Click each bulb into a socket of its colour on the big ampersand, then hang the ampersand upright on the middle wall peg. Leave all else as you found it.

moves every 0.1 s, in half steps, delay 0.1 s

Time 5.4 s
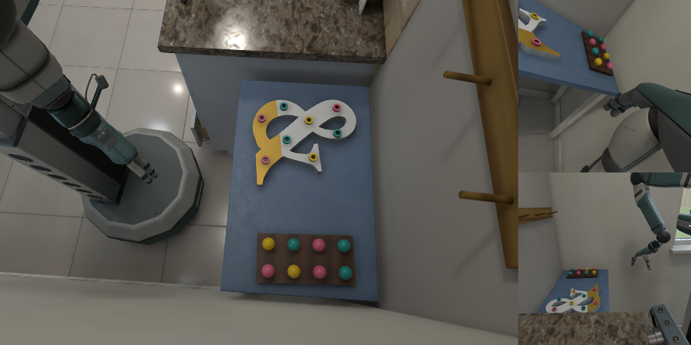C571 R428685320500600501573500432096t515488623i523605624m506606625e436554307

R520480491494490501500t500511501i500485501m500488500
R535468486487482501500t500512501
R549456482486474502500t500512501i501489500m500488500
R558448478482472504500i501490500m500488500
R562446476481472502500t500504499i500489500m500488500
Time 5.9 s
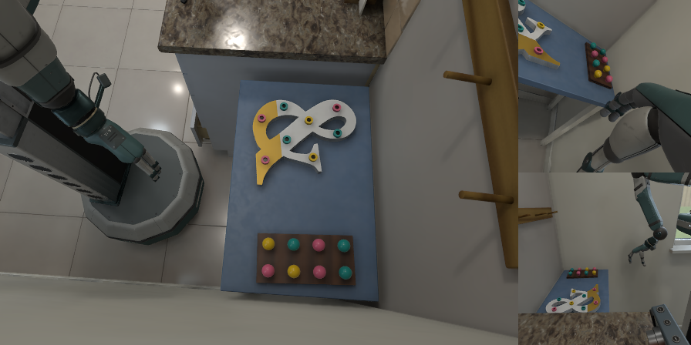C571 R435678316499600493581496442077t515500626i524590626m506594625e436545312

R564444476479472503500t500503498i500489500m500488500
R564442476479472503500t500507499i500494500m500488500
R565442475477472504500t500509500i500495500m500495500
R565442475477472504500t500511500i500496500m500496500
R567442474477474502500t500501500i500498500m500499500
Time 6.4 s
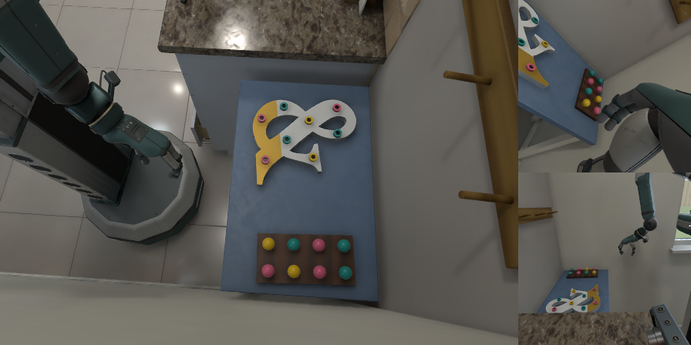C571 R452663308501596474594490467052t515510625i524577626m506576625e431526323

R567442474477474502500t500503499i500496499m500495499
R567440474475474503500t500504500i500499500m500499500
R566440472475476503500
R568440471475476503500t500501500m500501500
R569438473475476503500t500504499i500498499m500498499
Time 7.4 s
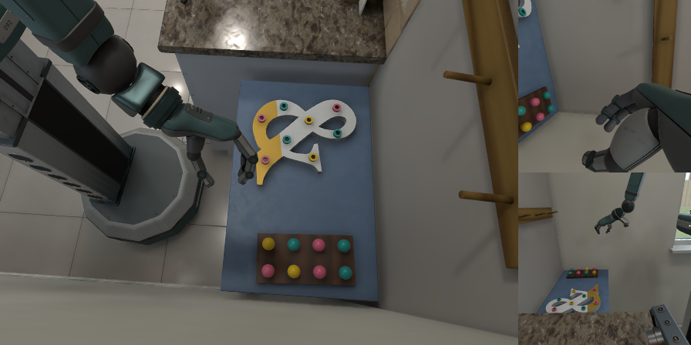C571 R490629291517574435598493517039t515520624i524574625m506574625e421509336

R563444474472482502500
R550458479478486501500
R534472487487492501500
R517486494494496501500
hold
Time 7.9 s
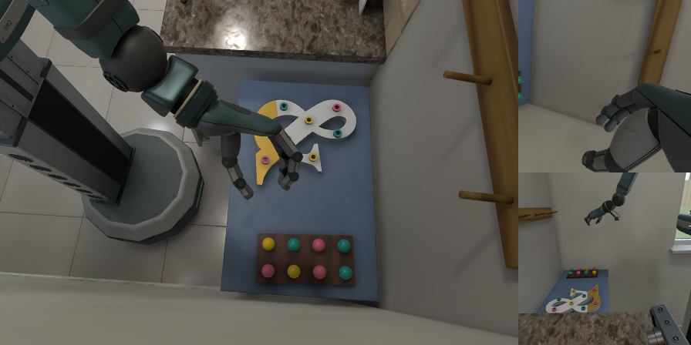C571 R505616285525560424595500531040t515520624i524574625m506574625e421508337

hold
hold
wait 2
R500504500
R500510500e500510500
R500516500e498518501
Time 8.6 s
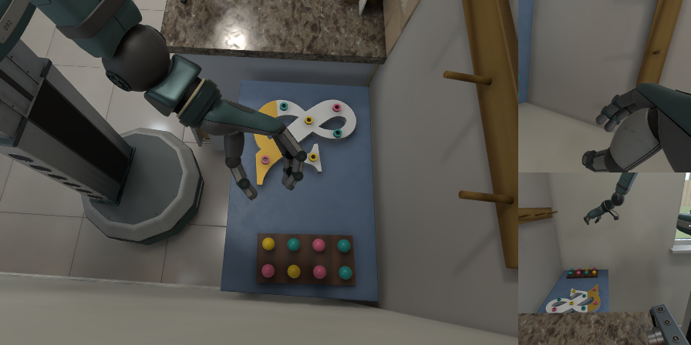C571 R506615284526559423595500532040t515520624i524574625m506574625e421509337

R500522500e498524501
R500530500e498530501
R500538500e500538500
R500544500e502542499
R500548500e505546498
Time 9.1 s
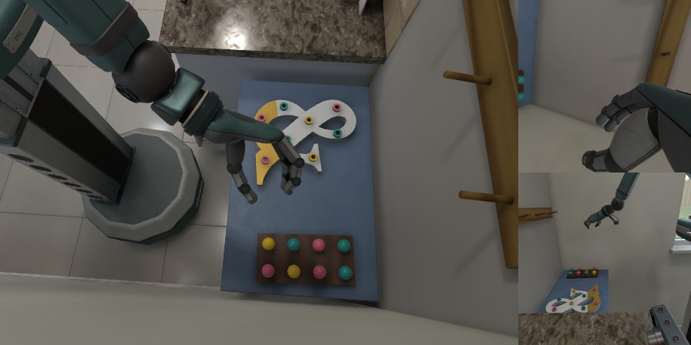C571 R506623284526559423595500532040t515520624i524574625m506574625e421516337

R500548500e505546498
R500542500e502542499
R500542500e500542500
R498542501e500542500
R500542500e500542500
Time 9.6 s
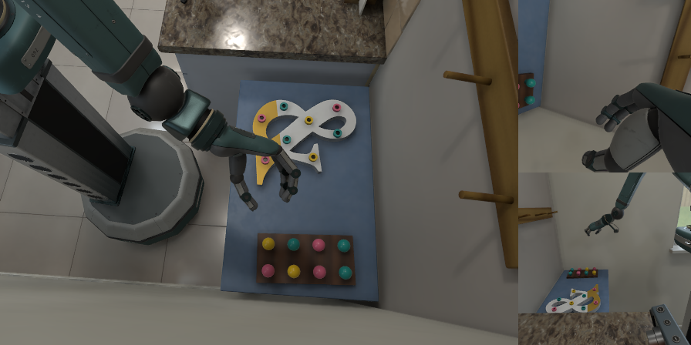C571 R506635284526559423595500532040t515520624i524574625m506574625e422528337

R500540500e500542500
R500542500e500542500
R500540500e500540500
R500538500e500538500
R500538500e500538500
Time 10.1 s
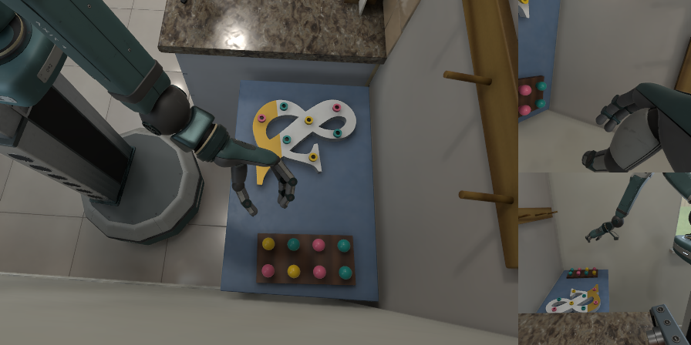C571 R506647284526559423595500532040t515520624i524574625m506574625e422539337

R500538500e498538501
R500542500e500542500
R500542500e500542500
R500540500e498540501
R500540500e500542500
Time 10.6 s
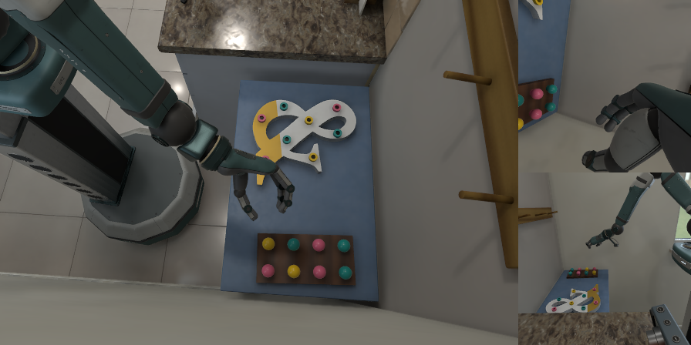C571 R506658284526559423595500532040t515520624i524574625m506574625e422550337

R500542500e500542500
R500540500e498540501
R500542500e500542500
R500540500e500542500
R500542500e500542500
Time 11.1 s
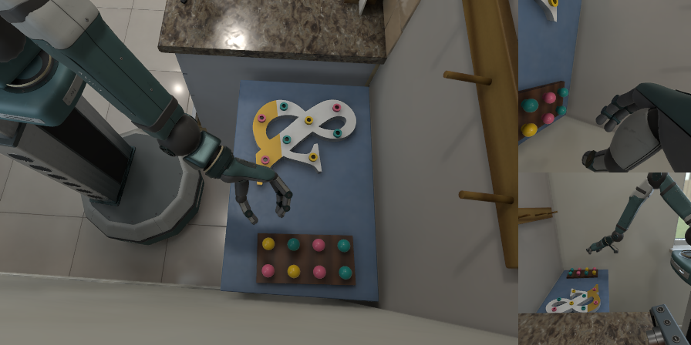C571 R506669284526559423595500532040t515520624i524574625m506574625e422562337

R500544500e500542500
R500540500e498542501
R500542500e500542500
R500542500e502542499
R500542500e502540499
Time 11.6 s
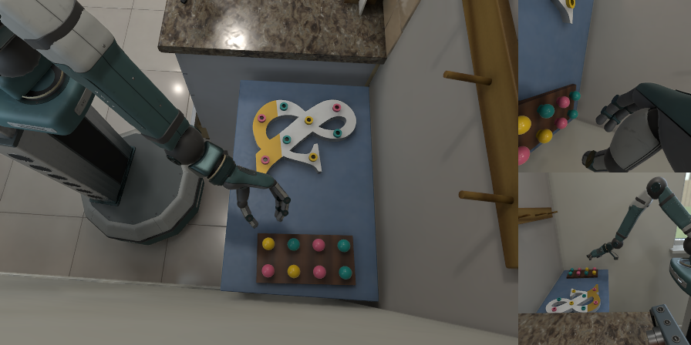C571 R506680284526559423595500532040t515520624i524574625m506574625e422573337

R500536500e498538501
R498538501e498538501
R500540500e500540500
R500542500e500540500
R500540500e500540500
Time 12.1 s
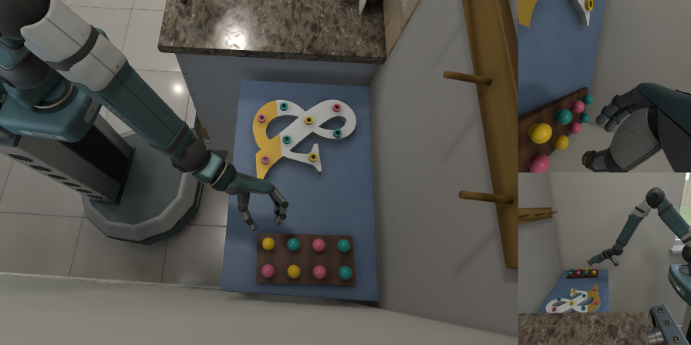C571 R506691284526559423595500532040t515520624i524574625m506574625e422584337

R500538500e500540500
R500536500e498538501
R500534500e496538502
R500528500e493534503
R500520500e495526502
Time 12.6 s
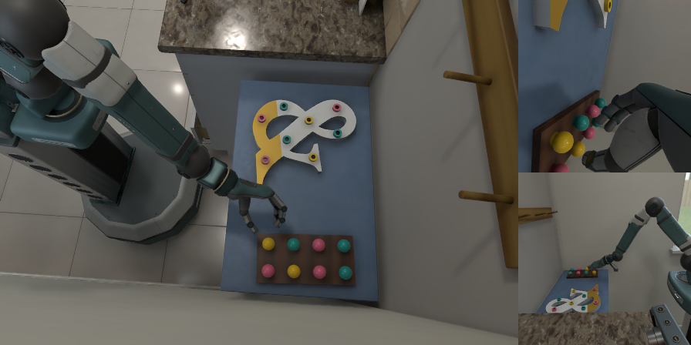C571 R506702284526559423595500532040t515520624i524574625m506574625e422595337

R500514500e498516501
hold
hold
hold
hold
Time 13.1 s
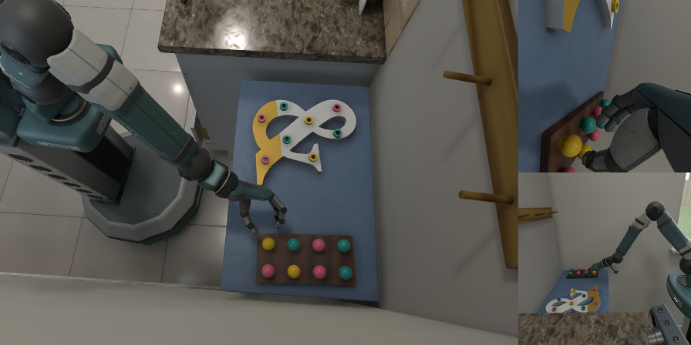C571 R506705284526559423595500532040t515520624i524574625m506574625e421598338

R500514491
R502526481500502500500
R505536473500504500500
R505538472500504500500
R505532473500504500500
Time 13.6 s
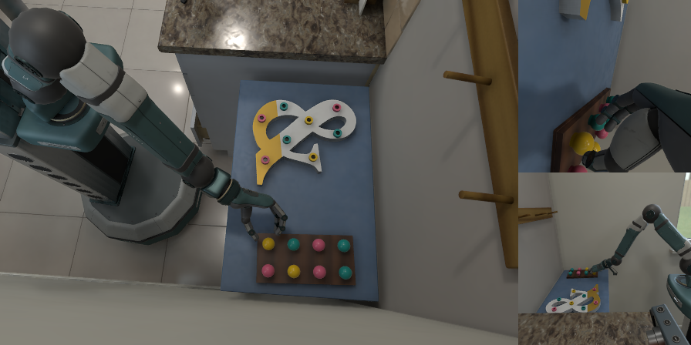C571 R506711280524559423596500530040t515520624i524574625m506574625e424602335

R507524477t500506500i500494500m500495500
R504514485500502500500t500512500i500488500m500489500
R501506493t500502500i500497500m500498500
Rt500505499i499498500m500498500
Rt500505498i499499499m500499499
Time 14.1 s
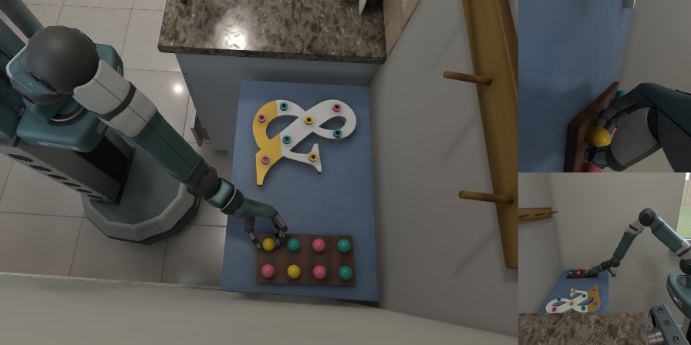C571 R507715276522559422596500528028t515525625i524567626m506569625e428607331

Rt500506499i500497499
Rt500504499m500497499
hold
hold
Rm500498500
hold
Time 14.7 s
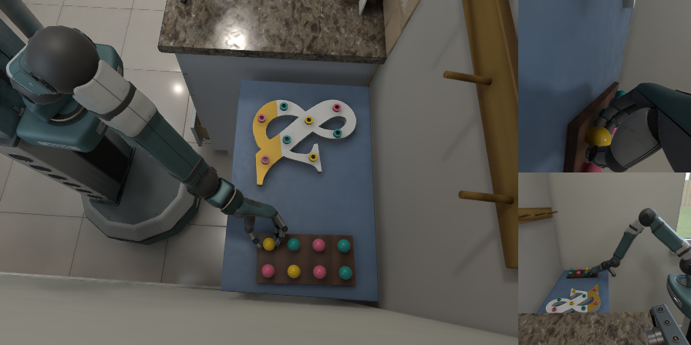C571 R507715276522559422596500528025t515527624i524567625m506568625e428607331

hold
R500484500
R501464502
R503438507500498500500
R508424518500496500500
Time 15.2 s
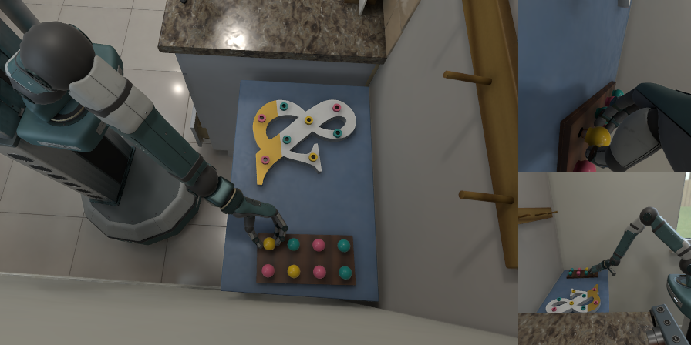C571 R508711276522559422596500528025t515527624i524567625m506568625e426604332

R522436547500490500500
R536458574500484500500
R547480589500482500500
R549494594500480500500
R548500597500480500500
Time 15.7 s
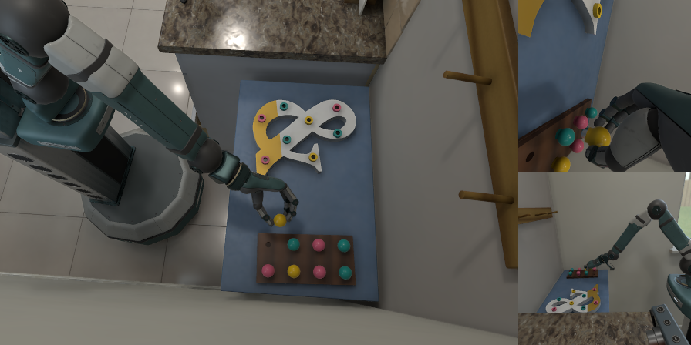C571 R515698290530559425593501538025t515527624i524567625m506568625e421597341

R549500598502480499500
R549500598502480499500
R549500598500480500500
R549500598500480500500
R548504597502482499500
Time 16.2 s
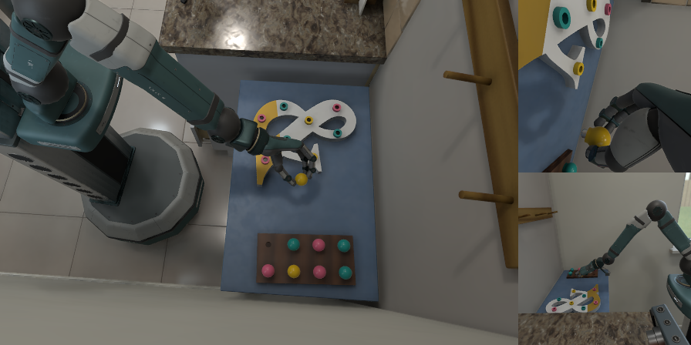C571 R528697316543559432584501554025t515527624i524567625m506568625e425598350

R540516583502484499500
R532530565500488500500
R520538539499492498500
R508538518
R501524506
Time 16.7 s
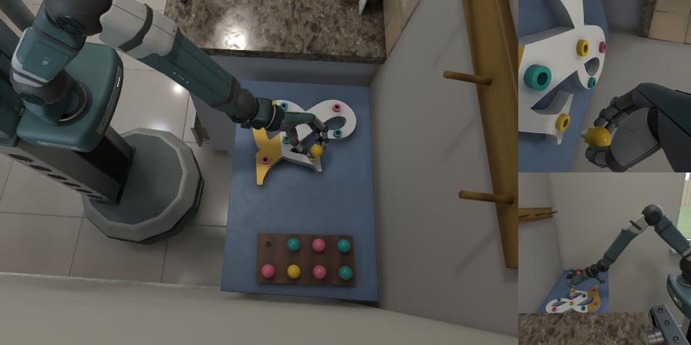C571 R538703335551559437577500564025t515527624i524567625m506568625e432603355

hold
hold
Rt501504500i499498500m500497499
R500502500
R500508500
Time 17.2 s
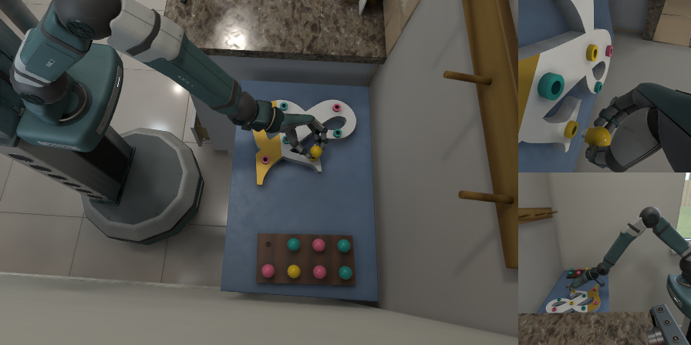C571 R538706336552558438577500564025t515527624i524567625m506568625e434605355

R500516500
R500516500
R500512500
R500508500
R500506500
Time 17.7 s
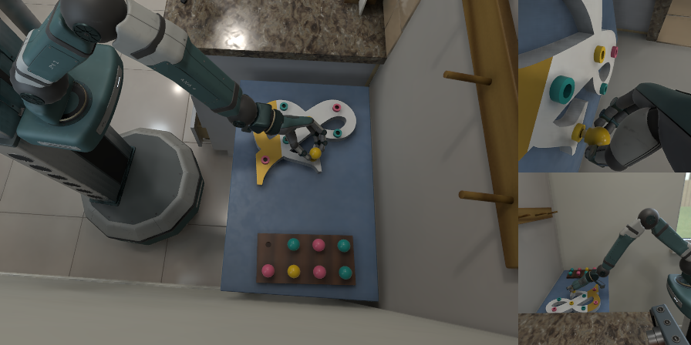C571 R538709336552558438577500564025t516527625i523567625m506568625e436606355

Rt500505499i500497500m500496499
hold
hold
hold
R499502498t500503499i500499499m500498499
Rt500501500i500501500m500501500
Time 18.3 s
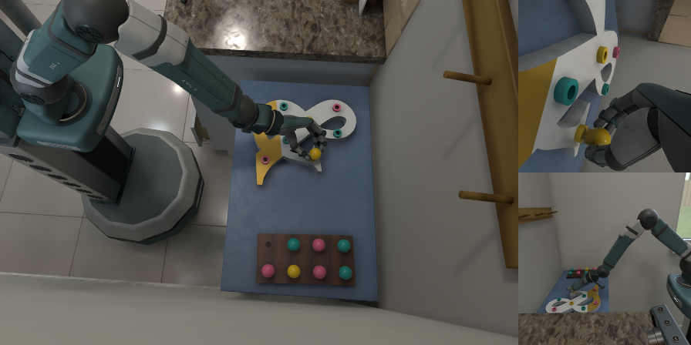C571 R539710336552558438577500564024t516527625i524565626m506567625e436607355

R500504500t500498500i500502500m500502500
Rt500496500i500504500m500504500
Rt500493500i500508500m500506500
Rt500495500i500506500m500503500
Ri500503500
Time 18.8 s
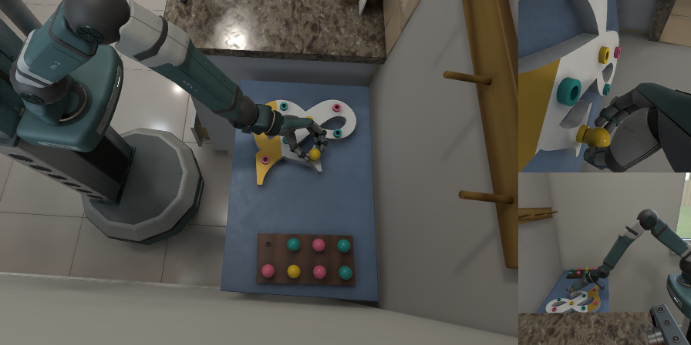C571 R538711336552558438577500564033t516523625i524570626m506572625e437607355

Rt499499500
R500498500i500499500
R498488501508504503500
R499474503519510507500t500502500
R500466500526516510500t500506499i500497499m500498499
R503464497529518511500t500505500i500494500m500495500
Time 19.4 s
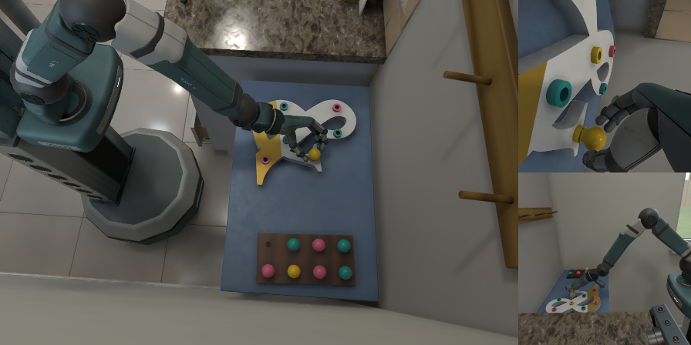C571 R538708336548564440579498561037t515521625i524573626m506573625e435605355

R506472495529518511500t500512500i500488500m500489500
R506482495527520512500t500510500i500489500m500489500
R507490492527520512500t500510500i500494500m500489500
R507494492526522510500t500504500i500495500m500495500
R506496493526522510500i500498500m500499500
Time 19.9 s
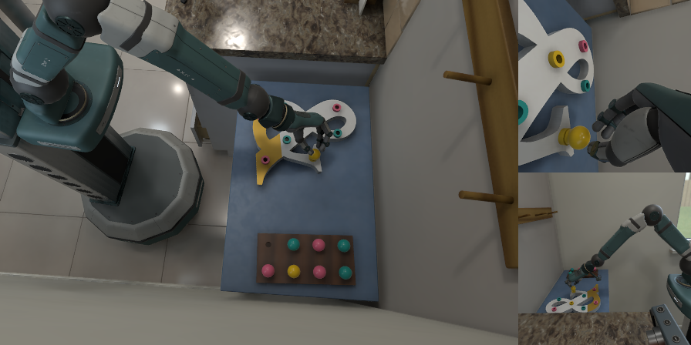C571 R539703335531582452589493545011t515534624i524560625m506560625e432602354

R506498493526524510500t501508497i499494498m500496498
R505498496526524510500t500501500i500499500m500499500
R505500496525524511500t500506498i499496499m500497499
R503502497523524512500t501511496i499495498m500495498
R503506497522524510500t500498500i500501500m500501500
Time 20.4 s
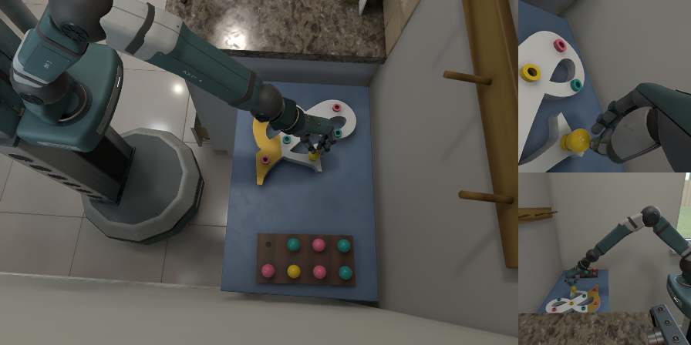C571 R540703334513594469597494522002t516539623i524556625m506556625e433604353

R503510497522526510500t499494502i501503501m500502501
R503512497522524510500
R501514497513516505500m500501501
R499518498
R497522499
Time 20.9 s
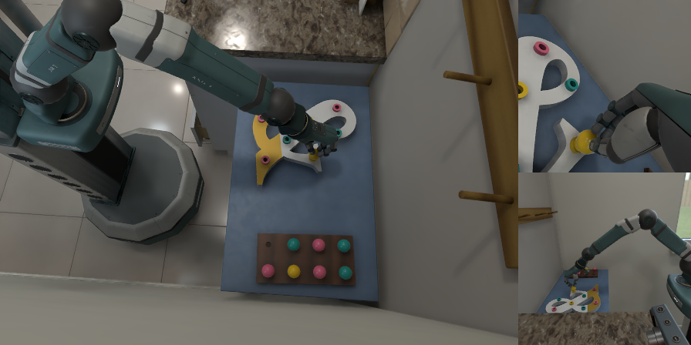C571 R540705334500599486600500500004t515538624i524556625m506556625e436607352

R496532502
R496536502
R496538502t501500501i500501501
R498538501500498504500
Rt502504499i500499500m500497499
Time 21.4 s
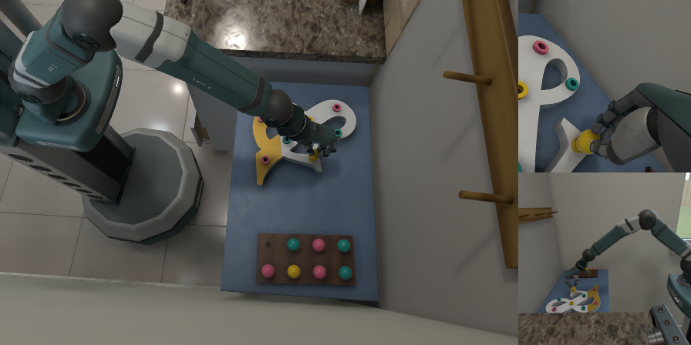C571 R540706334502599486600498500005t514537624i524556625m506558625e437608351

R497540499t502506498i499498499
hold
hold
R496542500
R496546500
hold
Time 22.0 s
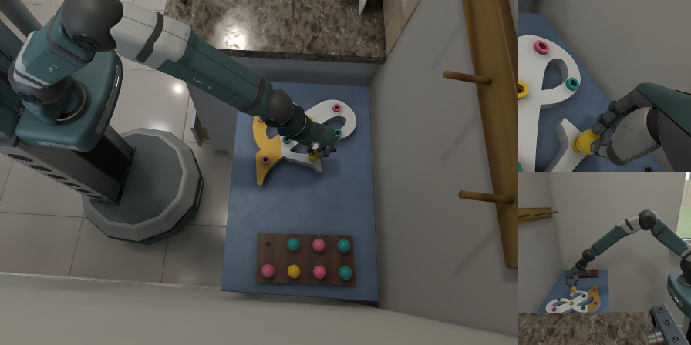C571 R540706334502599486600498500006t513537624i523556625m506558625e437608351

hold
R497526499
R499504498
R500482500t502500500i500502500m500501499
R498464496t502490501i501511501m500510500
R491460484491494495500t501482501i501515500m500516500
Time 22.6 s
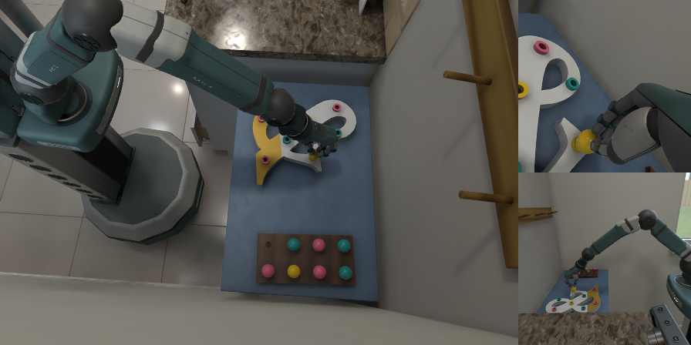C571 R540705334500599486600500500003t514539623i523556625m506557625e436607352

R482470466483486492500t500484500i500514500m500514500
R477486453478484490500t500490500i500508500
R473496446473482488500
R473504444471482489500
R474506442470484492500
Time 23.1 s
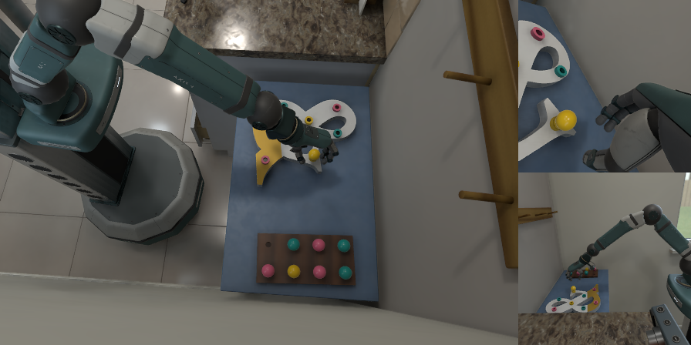C571 R535698325510595471599494512039t515520624i524573625m506574625e430601350

R475506441470484492500
R475506441468486493500
R474506442468486493500
R474508442468488493500
R475512439466490493500
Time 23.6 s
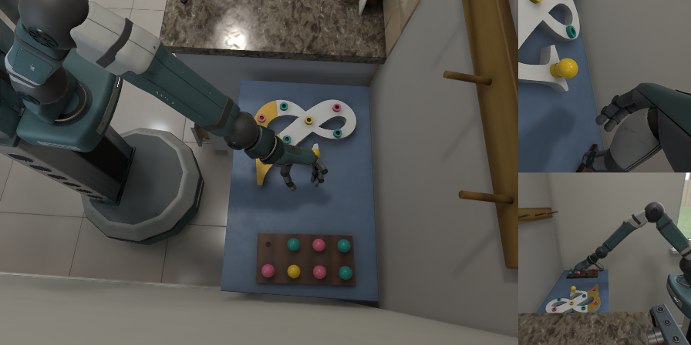C571 R529699308523582447596492528040t515519624i524573625m506574625e426599346

R473516435467492495500
R471522432467494495500
R471526432468496497500
R476524443475498498500
R484520459485500500500
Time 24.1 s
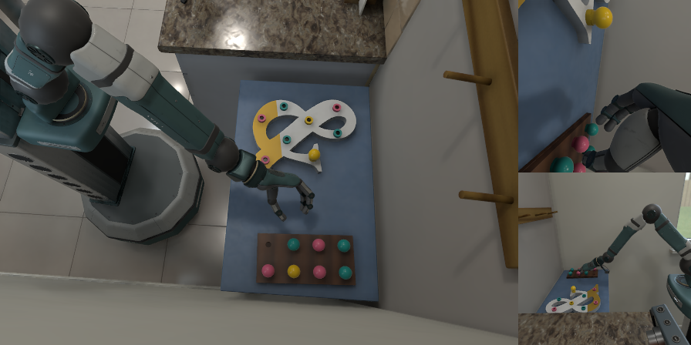C571 R522703291531561427593498537040t515519624i524573625m506574625e427602340

R492510477
R497504493497500499500
hold
hold
R503510488500502500500
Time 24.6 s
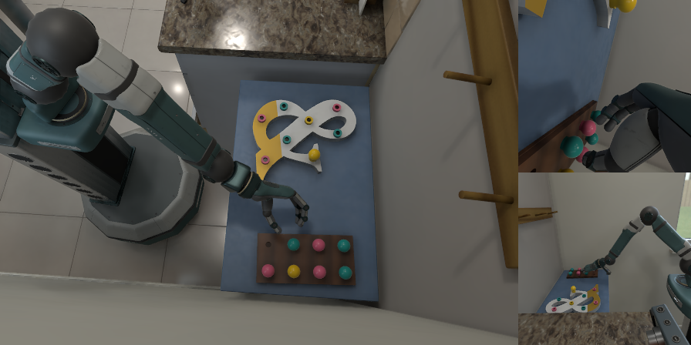C571 R520706285531556423593500537040t515519624i524573625m506574625e428604337

R507522477
R510532469500504500500
R511536466500504500500
R510532469500504500500
R509524476t500507500i500494500m500495500
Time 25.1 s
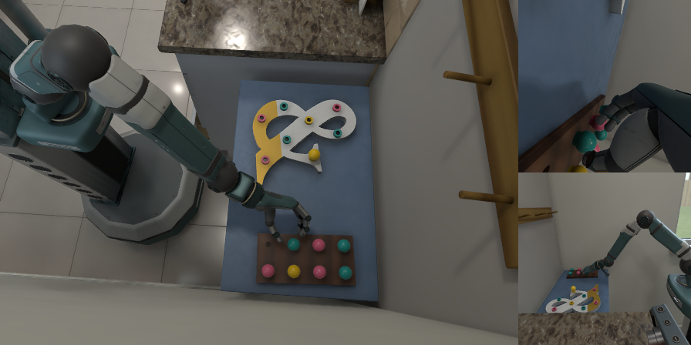C571 R522712279529556422594500535040t515519624i524573625m506574625e432610333

R506512484500502500500t500512500i500489500m500489500
R501504493t500503500i500498500m500497500
Rt500505499i500499499m500499499
R500502500i499499499
Rm500499500
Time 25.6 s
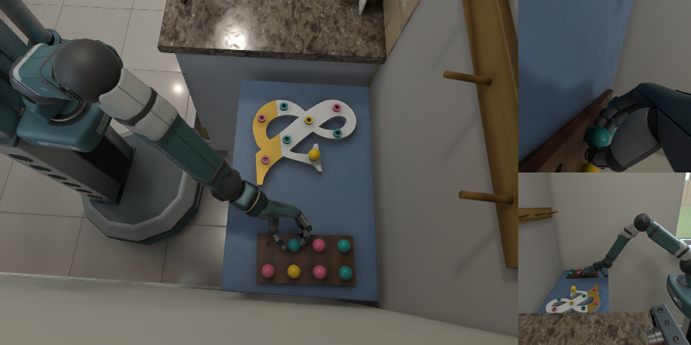C571 R523715275528556422594500533028t515526624i524568625m506569625e434613331

hold
Rm500498500
hold
hold
Ri500498500m500499500
hold
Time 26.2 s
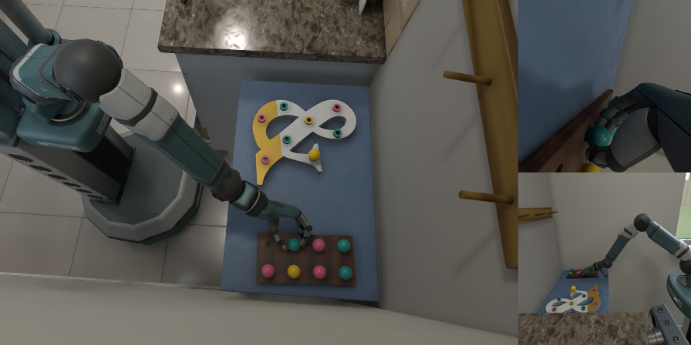C571 R523715275528556422594500533026t515527624i524568625m506568625e434613331

hold
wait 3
R500484500
R500464500
R502440505
R507426516500498500500
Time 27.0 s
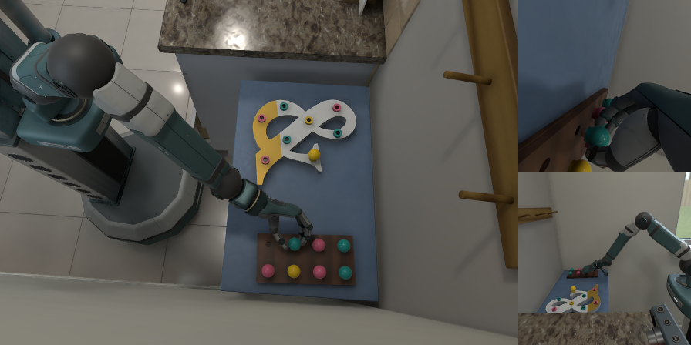C571 R523710275528556422594500533026t515527624i524568625m506568625e433611332

R518434545500492500500
R528454571500488500500
R535478587500484500500
R540492594500482500500
R539500596500482500500
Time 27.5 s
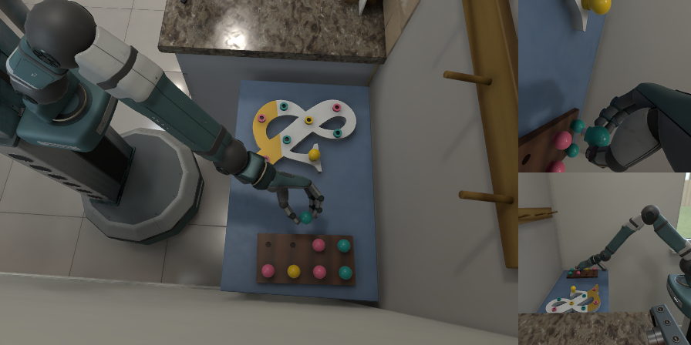C571 R530697292536556425590500543026t515527624i524568625m506568625e428603340

R540500598500482500500
R540500598500482500500
R540500598502482499500
R541500600502482499500
R541500600500482500500
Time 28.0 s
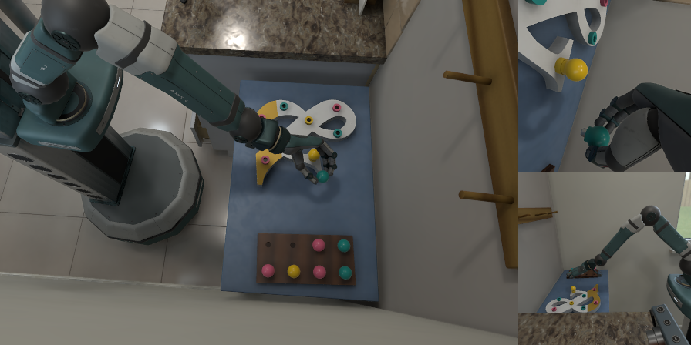C571 R541697318547556432582500557026t515527624i524568625m506568625e432603349

R540500598500482500500
R538500599500484500500
R538500599500484500500
R538504597500484500500
R531520578500488500500
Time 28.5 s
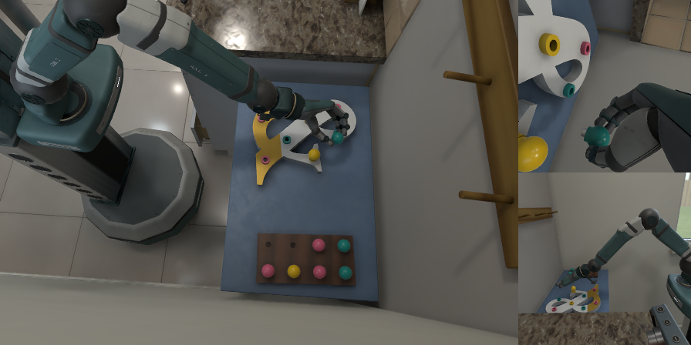C571 R553697344557556440572500569026t515527624i524568625m506568625e436606358

R520538554500492500500
R511544530502496499500
R504540514
R500524504
hold
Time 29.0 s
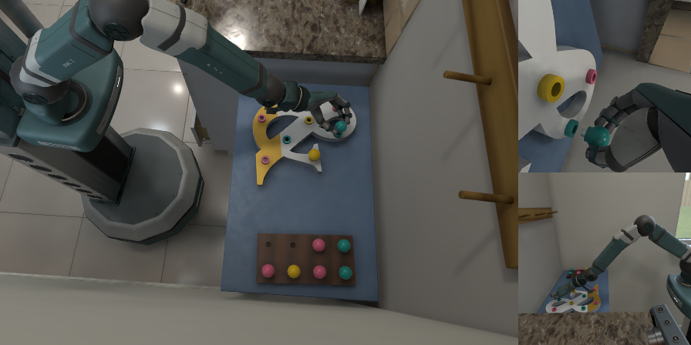C571 R557707354560556443568500573026t515527624i524568625m506568625e442613362

hold
hold
R501502497
R500506496
R499510498
R500510500
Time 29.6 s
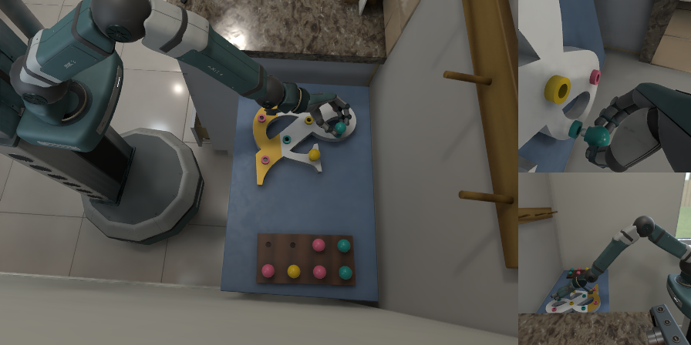C571 R557708353560556443569500573026t515527624i524568625m506568625e443614362

R500508500
R499506498
hold
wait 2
R500502500t500501500i500499500
Rt501500500i500499500m500499500
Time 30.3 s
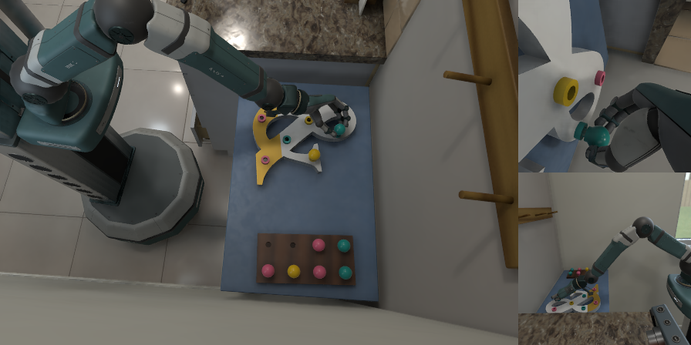C571 R556710353560556443569500573026t515527624i524568625m506568625e444615362

R500502500t500498500i500502500m500502500
R500502500t500496500i500505500m500505500
R500502500i500504500
Rt500497500m500502500
Rt500498500
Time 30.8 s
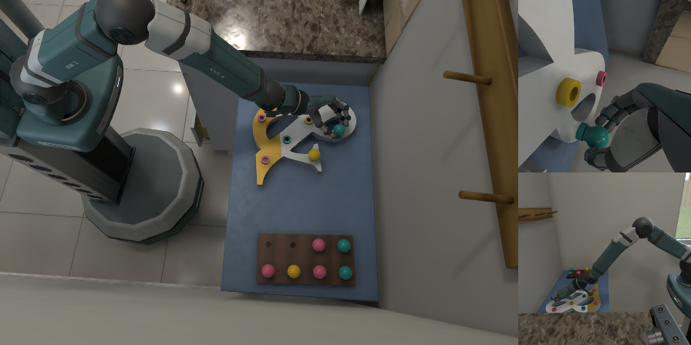C571 R557710353560556443569500573034t515524624i524572626m506572625e444616362

Rt500498500
R500498500501500502500
R501486502509504505500
R500474504518510510500t500501500i500499500
R502468504525514511500t501505499i500497499m500498499
R504468500528516514500t500504500i500495500m500495500
